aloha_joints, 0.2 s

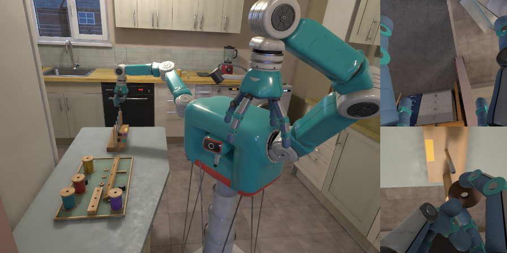R joints 73 130 -95 71 117 -80 32, 151 -791 202, 4 -4 -100, 21 -98 5, 0, tips 0 24 81, 32 0 124, 0 32 124, 13 0 98. L joints 154 71 -118 75 -44 115 -60, 373 339 504, 0 0 -100, 0 -100 0, 126, tips 0 73 123, 73 0 123, 0 -73 123, -73 0 123. Torso joints 427. Base. Camera 783 601 703, -61 -69 -39, -76 64 5
[2.686, 1.246, -2.051, 1.317, -0.773, 2.012, -1.050, 1.00, 0.000, 0.073, 0.123, 0.073, 0.000, 0.123, 0.000, -0.073, 0.123, -0.073, 0.000, 0.123, 1.273, 2.265, -1.650, 1.247, 2.040, -1.405, 0.554, 0.00, 0.000, 0.024, 0.081, 0.032, 0.000, 0.124, 0.000, 0.032, 0.124, 0.013, 0.000, 0.098, 0.427, 0.000, 0.000, 0.000]

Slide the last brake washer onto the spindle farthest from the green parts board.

[2.686, 1.246, -2.052, 1.317, -0.774, 2.012, -1.050, 1.00, 0.000, 0.073, 0.123, 0.073, 0.000, 0.123, 0.000, -0.073, 0.123, -0.073, 0.000, 0.123, 1.272, 2.266, -1.648, 1.250, 2.038, -1.405, 0.557, 0.00, 0.000, 0.023, 0.084, 0.028, 0.000, 0.124, 0.000, 0.027, 0.123, 0.015, 0.000, 0.096, 0.427, 0.000, 0.000, 0.000]
